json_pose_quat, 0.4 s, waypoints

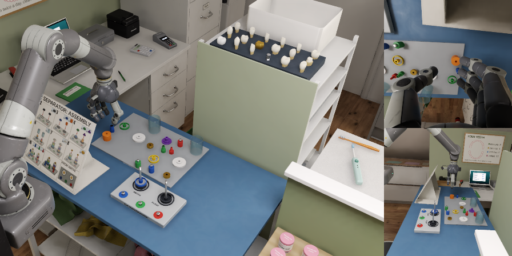R 652 59 155, -1 0 -100, 15 99 0, 47, tips 0 -36 176, 30 34 178, 0 34 178, -30 34 178. Base. Camera -502 -842 1274, 71 31 -63, 44 -90 4
{"arm": {"position": [0.652, 0.059, 0.155], "rotation": [0.003, -0.076, -0.997, 0.000], "gripper": 0.047, "thumb": [0.000, -0.036, 0.176], "index": [0.030, 0.034, 0.178], "middle": [0.000, 0.034, 0.178], "ring": [-0.030, 0.034, 0.178]}, "base": [0.000, 0.000, 0.000]}

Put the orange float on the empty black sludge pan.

{"arm": {"position": [0.672, 0.088, 0.087], "rotation": [-0.002, -0.076, -0.997, 0.000], "gripper": 0.048}}
